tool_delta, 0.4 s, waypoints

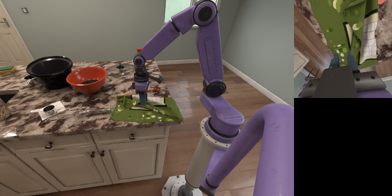R -15 433 518, 6 100 -5, 17 4 99, 27. Camera 524, 0 62 78, 100 0 0

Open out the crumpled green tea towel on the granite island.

R588512507498507553500
